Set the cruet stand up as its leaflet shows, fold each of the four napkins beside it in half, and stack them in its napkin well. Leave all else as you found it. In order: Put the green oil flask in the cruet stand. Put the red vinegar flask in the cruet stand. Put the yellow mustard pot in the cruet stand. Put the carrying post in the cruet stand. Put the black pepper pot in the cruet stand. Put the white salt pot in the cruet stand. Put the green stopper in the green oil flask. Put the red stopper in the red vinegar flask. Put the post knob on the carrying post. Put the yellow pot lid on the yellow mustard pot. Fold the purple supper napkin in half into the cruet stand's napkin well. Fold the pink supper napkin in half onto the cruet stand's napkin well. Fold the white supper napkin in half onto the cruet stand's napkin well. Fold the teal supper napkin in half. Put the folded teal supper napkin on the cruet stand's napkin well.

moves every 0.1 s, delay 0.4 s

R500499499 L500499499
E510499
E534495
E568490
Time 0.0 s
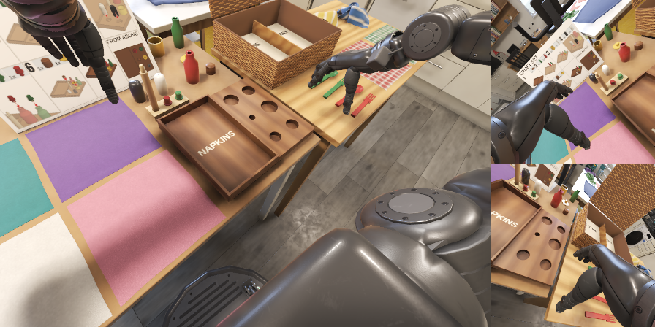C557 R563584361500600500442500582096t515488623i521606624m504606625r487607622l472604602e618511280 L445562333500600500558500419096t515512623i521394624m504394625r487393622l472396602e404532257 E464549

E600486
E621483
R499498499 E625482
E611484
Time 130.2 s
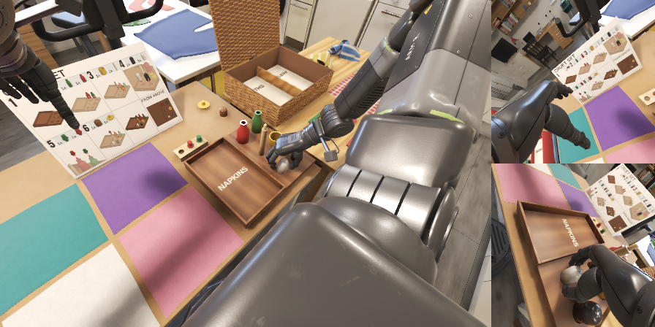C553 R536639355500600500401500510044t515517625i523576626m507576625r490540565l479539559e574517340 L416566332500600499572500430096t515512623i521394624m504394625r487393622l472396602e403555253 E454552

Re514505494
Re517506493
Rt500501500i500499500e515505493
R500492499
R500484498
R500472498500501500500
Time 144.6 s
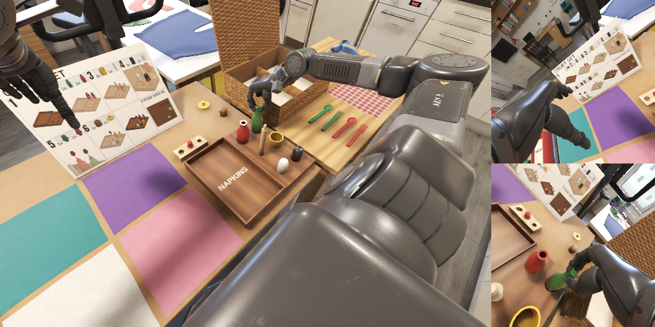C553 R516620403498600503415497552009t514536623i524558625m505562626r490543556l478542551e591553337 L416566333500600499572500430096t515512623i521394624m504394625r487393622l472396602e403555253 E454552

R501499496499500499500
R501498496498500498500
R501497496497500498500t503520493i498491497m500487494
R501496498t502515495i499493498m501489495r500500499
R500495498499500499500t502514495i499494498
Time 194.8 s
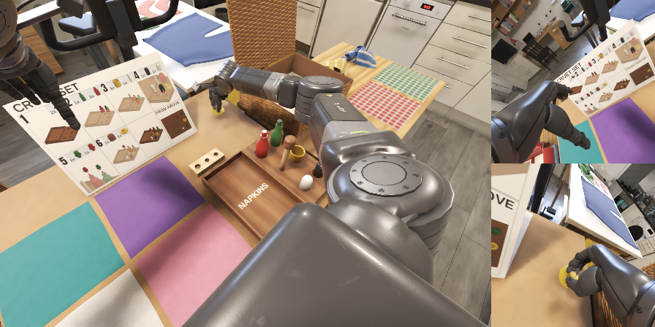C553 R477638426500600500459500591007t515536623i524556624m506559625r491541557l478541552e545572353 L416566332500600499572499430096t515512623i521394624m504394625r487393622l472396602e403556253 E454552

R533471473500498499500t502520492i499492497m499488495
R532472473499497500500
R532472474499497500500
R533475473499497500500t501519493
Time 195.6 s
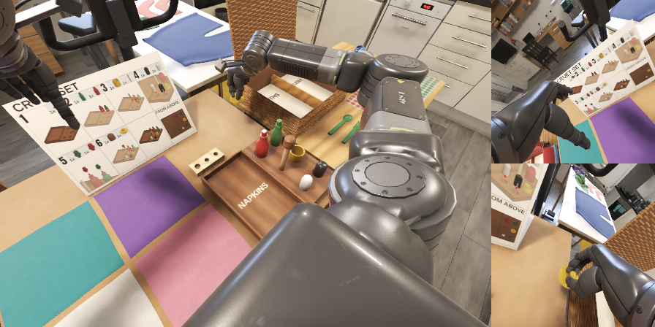C553 R498611410500600501454499589006t516536623i524556624m505559625r490543556l478542551e577558346 L416566332500600499572499430096t515512623i521394624m504394625r487393622l472396602e403556253 E454552

R538497468499495500500t500512496i499496499m500491496e533480465
R538497468499496500500t500512496
R538497469500496500500t500510497i499497499m501492497
R539498468500495499500t499508497i500498499m501493497
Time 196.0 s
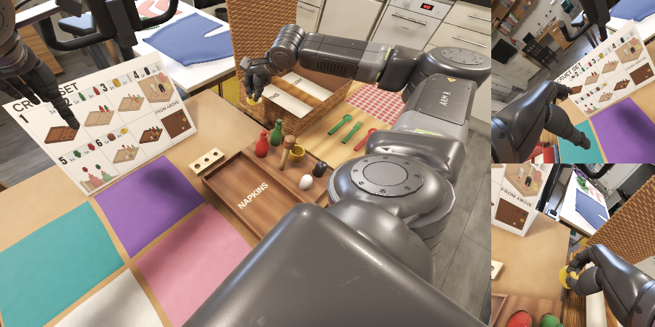C553 R513605398500600501450499587006t515536623i523556624m505559625r490543556l478542551e592550335 L416566332500600499572499430096t515512623i521394624m504394625r487393622l472396602e403556253 E454552

R538497469500495500500t499504499i500500499m500495498
R536500470499496500500t499504499i500501500e517485459
R532506473499496500500t499505498l500500501
R524516479t500508497i499498500m500494497
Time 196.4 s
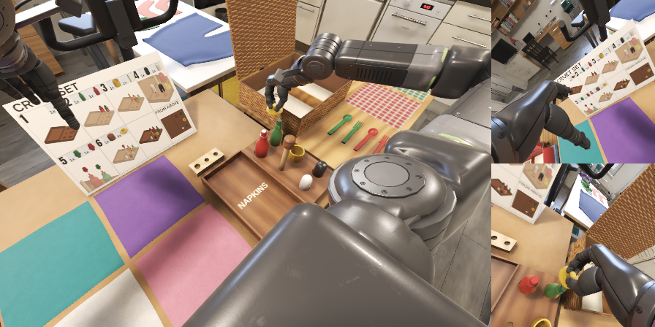C553 R529605385500600500445500583007t515536624i523556625m506559625r490543556l478542551e605541320 L416566332500600499572499430096t515512623i521394624m504394625r487393622l472396602e402556253 E454552

R516527486500498500500t500509497m500493497
R508535492t500510497i499496499l501500500
R503538496t500512496m500492496
R500535497
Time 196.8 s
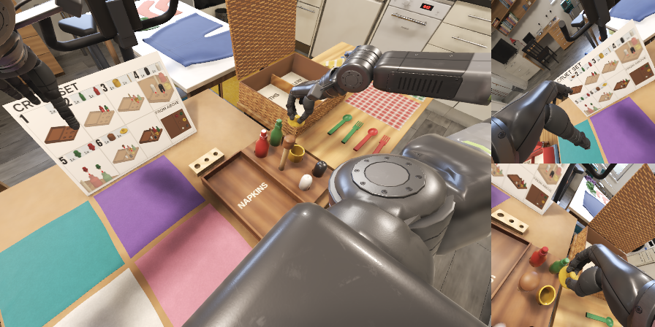C553 R544606374500600500440500580009t515535624i523557625m506559626r490543556l478542551e612534303 L416566333500600499572500430096t515512623i521394624m504394625r487393622l472396602e402556253 E454552

R499528498t500508498i500498499m500493497
R499517498t500510497i500497499
R499507499t500508497i500498499
hold
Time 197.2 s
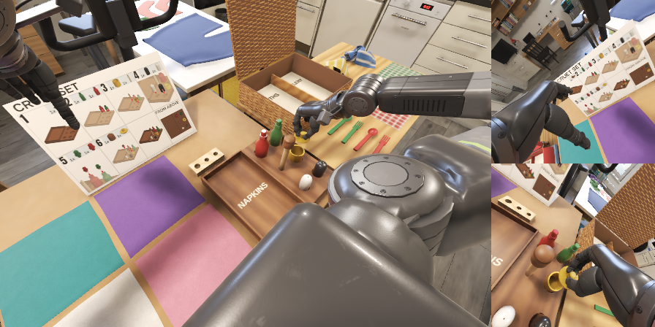C553 R549621369500600500438500579007t515535623i523556625m506559625r490543556l478542551e612535303 L416566333500600499572500430096t515512623i521394624m504394625r487393622l472396602e402556253 E454552

Rt500508498
Rt500509498
Rt500511497
hold
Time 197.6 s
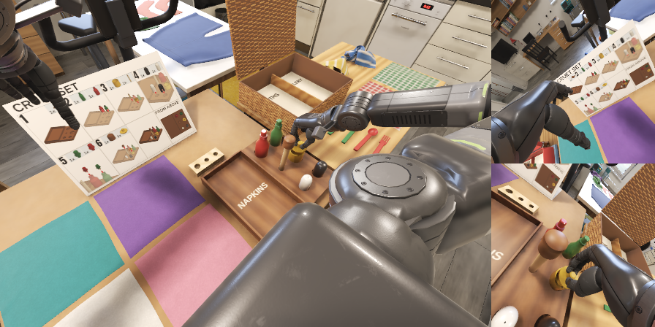C553 R549628369500600500438500579008t515535624i524556625m506559625r490543556l478542551e612537305 L416566332500600499572500430096t515512623i521394624m504394625r487393622l472396602e402556253 E454552

Rt500509497
R499499499t500508498
Ri499499500
Rt500507498m500494497
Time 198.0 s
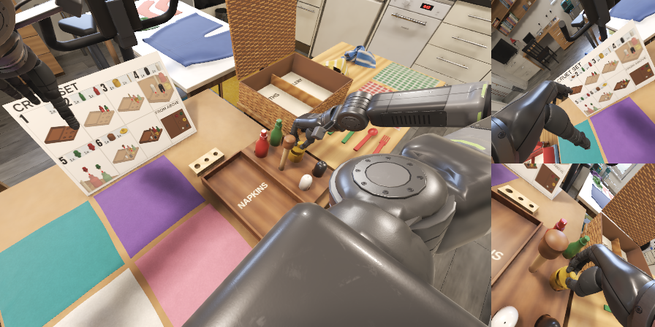C553 R549628369500600500438500579008t515535624i524556624m506559625r490543556l478542551e612537305 L416566333500600499572500430096t515512623i521394624m504394625r487393622l472396602e402556253 E454552

hold
Rt500506498
R498500498t500505499i500499500m499495498
R498501497
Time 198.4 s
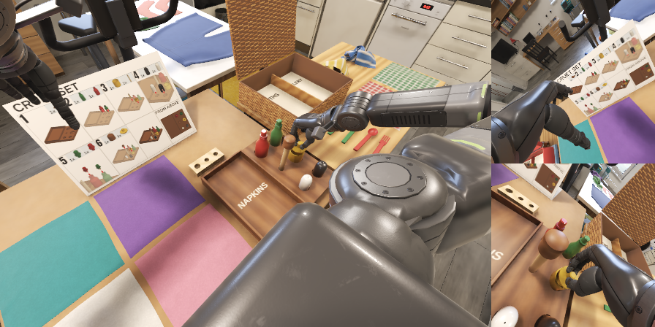C553 R549628369500600500438500579008t515535624i523557625m506559625r490543556l478542551e612537305 L416566333500600499572500430096t515512623i521394624m504394625r487393622l472396602e402556253 E454552

R498502497
R499502499t500505498i500500499m500495498r500500501l500499501
R499503499t500503499m500496498
R499503499i500501500r500499502
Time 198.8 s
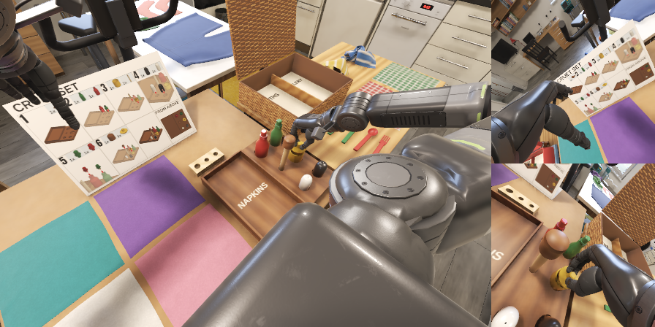C553 R549629369500600500438500579008t515534624i523557625m506559625r490543556l478542551e612538305 L416566333500600499572500430096t515512623i521394624m504394625r487393622l472396602e402556253 E454552

R499503499t500505498i500499500m500495498l501499501
R500503500t500509497i500497499m500494497l501500500
R500504500t500510497i499496499m500493497r500501499
R499504499t500511497r500501498l500501499
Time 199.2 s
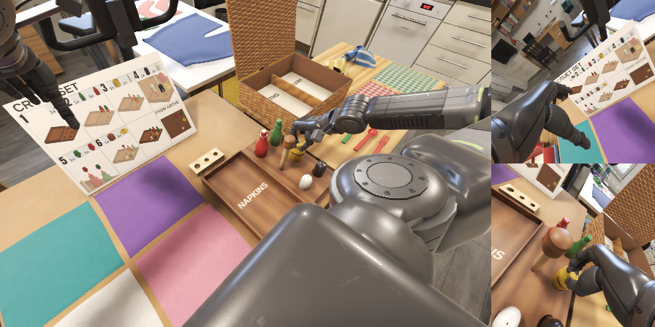C553 R548630368500600500438500579009t515534624i523557624m506559625r490543557l478541552e612538306 L416566333500600499572500430096t515512623i521394624m504394625r487393622l472396602e402556253 E454552

R499504499t500512496i499496499m500492497
R499503499
R499499499t500513496l500500499
Rm499492496
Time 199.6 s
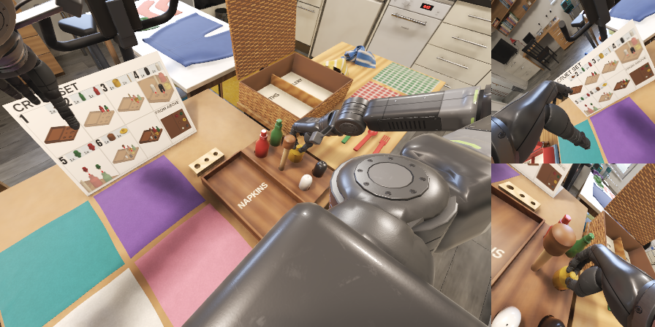C553 R548632368500600500438500579008t515535624i523557625m506559625r490542558l478541552e612539306 L416566333500600499572500430096t515512623i521394624m504394625r487393622l472396602e402556253 E454552

hold
hold
hold
hold
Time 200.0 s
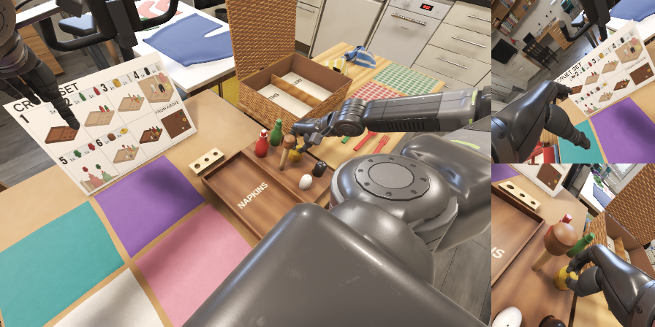C553 R548632369500600500438500579007t515535624i523556625m507559625r490543556l478542551e612540307 L416566333500600500572500430096t515512623i521394624m504394625r487393622l472396602e402556253 E454552

Rt500508497i499498499m500494497
Rt500502500i500499500m500499500
Rt500499500i500501500m500501500
Rt500499500i500502500m500501500
Rt500498500i500502500m500502500
Rt500498500i500503500m500503500
Rt500492500i500508500m500507500r500499502l500499501
Rt500489500i500509500m500509500r500499504l501497503
Rt500489500i500508501m500506500l501498505
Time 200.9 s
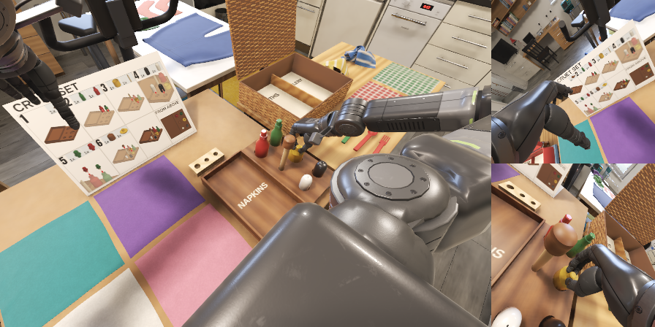C553 R548632368500600500438500579010t515534624i523558625m506561625r490543556l478541551e612540307 L416566333500600499572500430096t515512623i521394624m504394625r487393622l472396602e402556253 E454552

Rt500491500r500499507
R500497499t500499500r500499505
R500490499t500502500i500502500r500499505l500501503
R499482500t500504500r500500502
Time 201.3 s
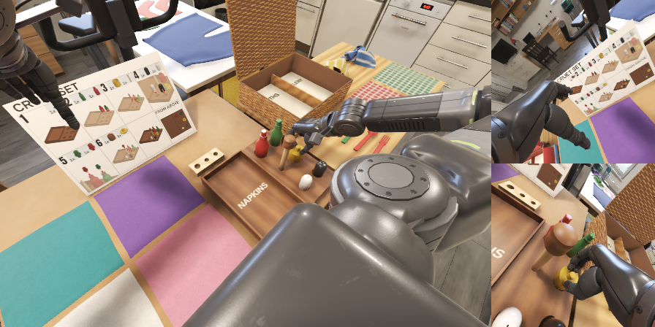C553 R548632368500600500438500579026t515526624i523566625m506568625r490542559l478539553e612540307 L416566333500600499572500430096t515512623i521394624m504394625r487393622l472396602e402556253 E454552

R499473499l500500502
R499467499r500500501
R499462500l501500501e502485486
R498460500l501500501e502488485
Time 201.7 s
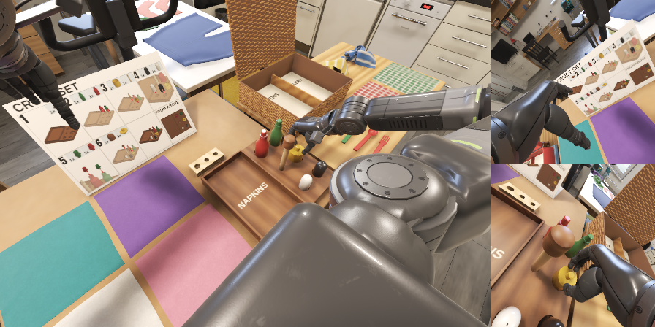C553 R548630368500600500438500579031t515522624i523569625m506569625r490540565l478540557e612539306 L416566333500600499572500430096t515512623i521394624m504394625r487393622l472396602e402556253 E454552

R499458501e502489485
R498459500e502491487
R494463499500498500500e502496490
R491468497500497500500
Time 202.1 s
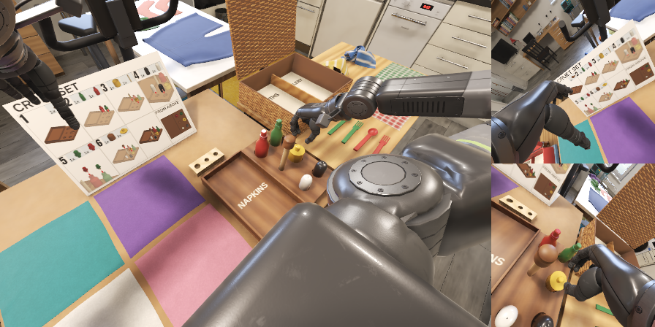C553 R548616369500600500438500579030t515524624i523569625m506569625r490540566l478540559e613532302 L416566333500600499572500430096t515512623i521394624m504394625r487393622l472396602e402556253 E454552

R491476496500496499500
R492482497500497500500
R495491498499498500500
hold
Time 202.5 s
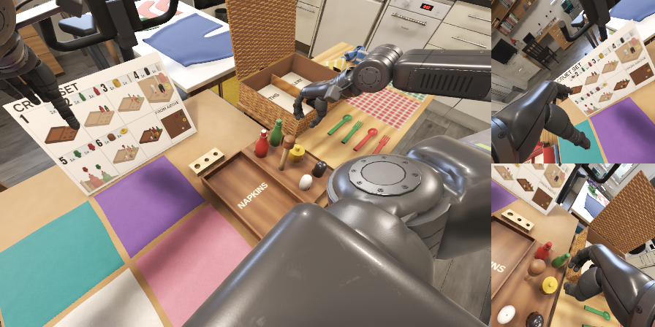C553 R547600369500600500437500578030t515524624i523569625m506569625r490540566l479540559e613528296 L416566333500600499572500430096t515512623i521394624m504394625r487393622l472396602e402555253 E454552

R499499499500500500500
hold
hold
E504500
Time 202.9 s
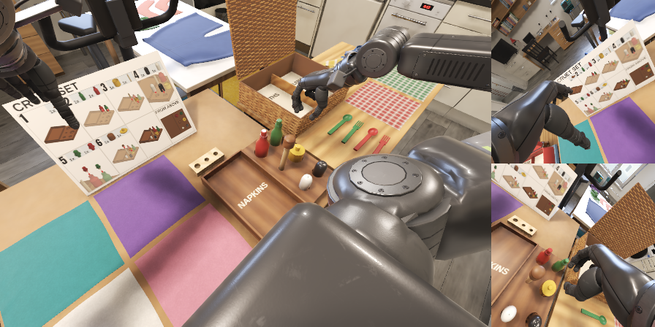C553 R545594368501600500434501575030t515524624i523569625m506569625r490540566l479540559e613528295 L416566333500600499572500430096t515512623i521394624m504394625r487393622l472396602e402555253 E454552

E521501
E549502
E583504
E613505
E637506
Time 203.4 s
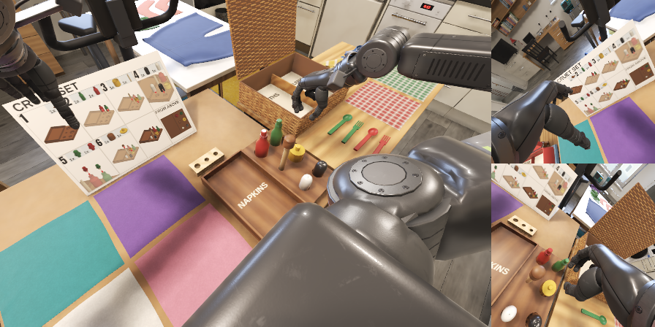C553 R545594367500600500434500575030t515524624i523569625m506569625r490540566l479540559e614528295 L416566333500600499572500430096t515512623i521394624m504394625r487393622l472396602e402556253 E454552

E648506
E647506
E634506
E609505
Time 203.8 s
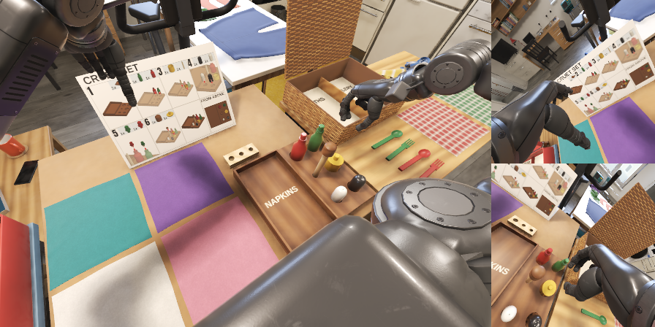C554 R581594350500600500458500591030t515524624i523569625m506569625r490540566l479540559e626527261 L447566352500600499550500413096t515512623i521394624m504394625r487393622l472396602e412555280 E470552

R499499501 E574503
hold
hold
hold
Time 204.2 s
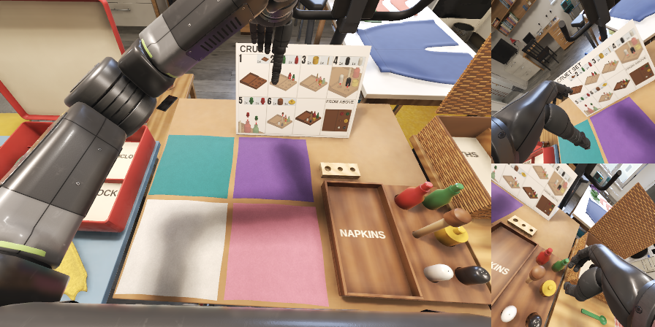C556 R633593284500600500517500598030t515524624i523569625m506569625r490540566l479540559e620527185 L525565362500600500491500400096t515512623i521394624m504394625r487393622l472396602e455555323 E505554

hold
hold
hold
hold
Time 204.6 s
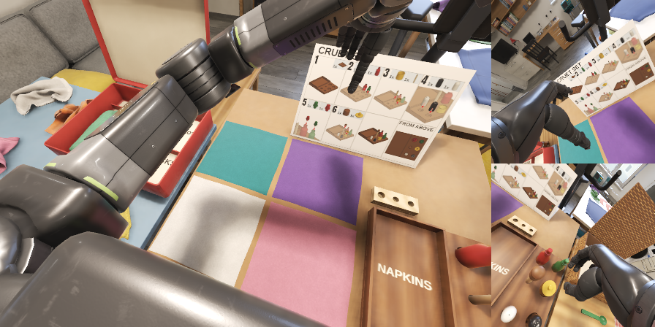C557 R642593250500600500541500591030t515524624i523569625m506569625r490540566l479540559e604527157 L557565352500600500466500406096t515512623i521394624m504394625r487393622l472396602e479555332 E520554

Rt500499501i500502501
Rt500491502i500510502m500506501r500499505l500499501
Rt500479502i499521502m500518502r500500523l501497515
Rt500470500i498531499m499528502r497522549l499509538
Rt500472497m498526500r497553550l493541547
Ri498515497m498521498r496565531l491562530
Rr500547507l494552508
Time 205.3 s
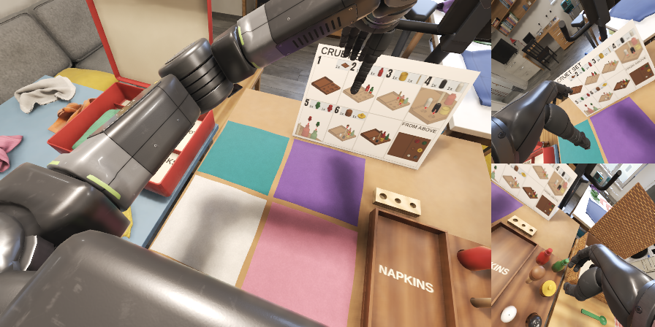C557 R642593249500600500542500591034t515522625i523573626m506570625r490540567l479539559e603527156 L557565352500600500466500406096t515512623i521394624m504394625r487393622l472396602e479555332 E520554

Rl498528494
Rr501507498l501512494
hold
hold
